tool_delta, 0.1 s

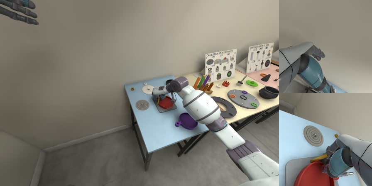R 153 616 564, 13 96 24, -90 1 43, 1, tips 21 46 153, 33 67 155, 9 68 154. L -384 46 457, 73 46 50, 66 -32 -68, 119, tips 21 14 152, 30 -130 154, 6 -130 154. Base. Camera 1515, 0 70 72, 100 0 0

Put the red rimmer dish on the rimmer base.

R493500474500500500516t500491500i499511499m500509500 L500500500 B500500500
